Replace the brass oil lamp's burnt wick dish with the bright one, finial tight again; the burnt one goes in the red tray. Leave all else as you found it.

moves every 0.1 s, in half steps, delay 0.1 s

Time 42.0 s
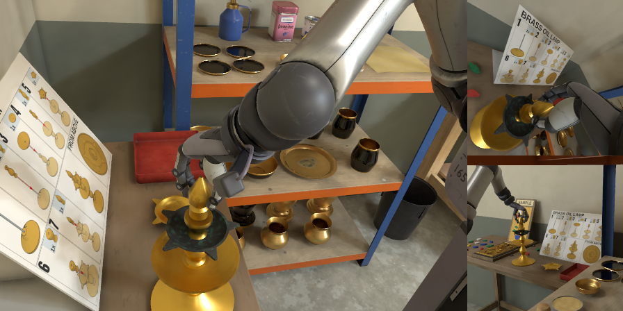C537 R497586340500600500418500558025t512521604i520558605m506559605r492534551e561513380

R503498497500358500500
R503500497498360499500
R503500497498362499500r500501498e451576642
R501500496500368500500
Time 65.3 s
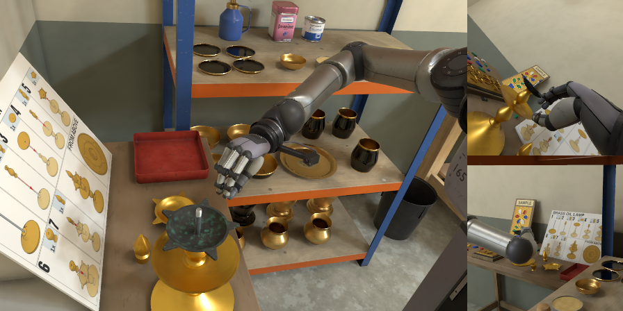C537 R508605364457568441457427447018t513524604i520555605m505555605r492534555e582584459

R502478476465494530500t500499500
R501480473465494528500e515576461
R501484475470494525500e506556464
R501486480476496520500e499538473
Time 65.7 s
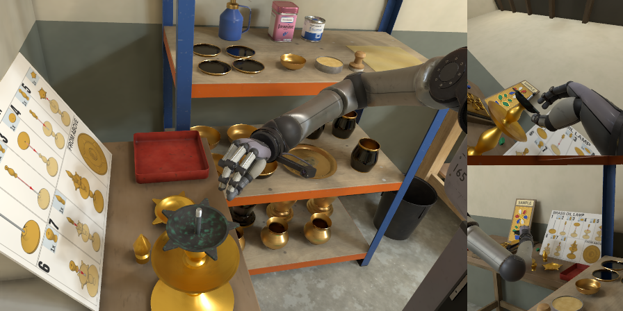C537 R508601359450547427472412462019t512523605i520556605m505555605r492534556e586599453

hold
hold
R501498496
hold
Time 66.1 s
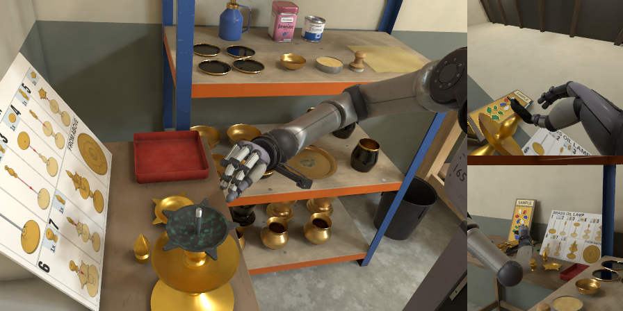C537 R508598357448535422481406471020t512523605i520556605m505555605r492534556e586604450

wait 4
R499500496
hold
hold
hold
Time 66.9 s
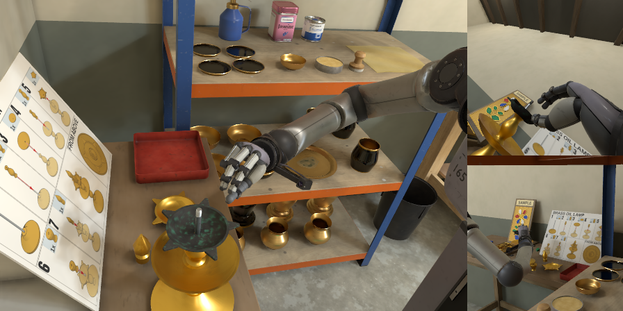C537 R508599356448535422481406471020t512523605i520556605m505555605r492534556e586604450

R491504487499500502500
R484510477e478506483
R479512469e470506479
R480512468t500505500i500496500m500496500e468502481
R481512470i500495500
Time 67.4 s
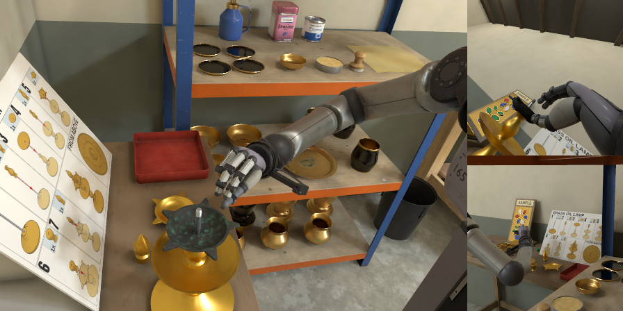C537 R505600354448534422482406472020t512523605i520556605m505555605r492534556e583605447

R483510472500500500500t500505500i500495500m500495500
R489508478t500505500i500494500m500495500
Rt500505500i500494500m500495500
Rt500505500i500494500m500495500
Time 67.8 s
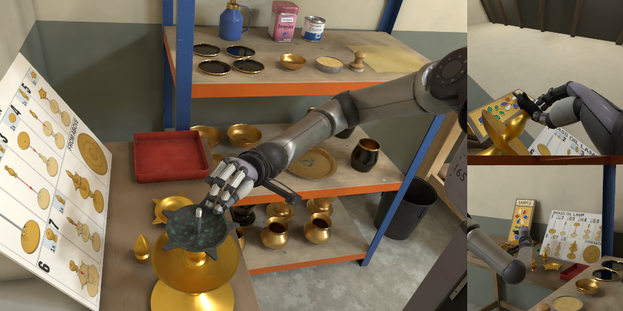C537 R502602349448534422482406472009t513529605i520550606m505550605r492534556e579606444

Rt500499500i500494500m500495500
R501498498t500499500m500495500
Rt501513495i498494497m499496497
Rt505534483i495486492m499488492r500500498
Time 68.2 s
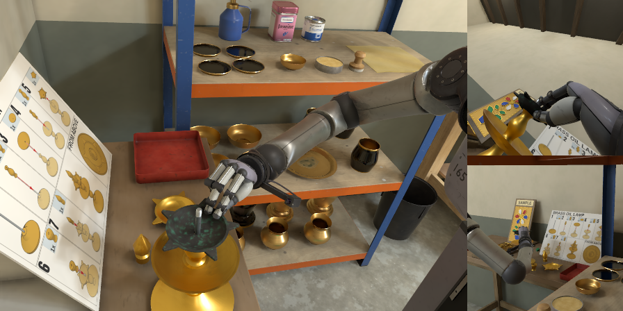C537 R502602349448534422482406472003t512529605i521545606m506545606r492534556e578606444

Rt509547465i493478486m498481485
Rt510546461i492477485m499477483r500500497
Ri490479486m500477482
Rt510544463i492476485m499476482r500500498
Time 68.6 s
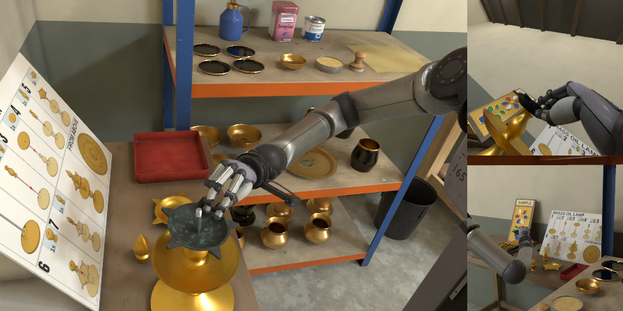C537 R502602349448534422481406472000t512535603i521543605m504545605r492534554e578606444

Ri492475484r500500498
R502494499r500500498
R502486499
R502480499r500500498e494488507
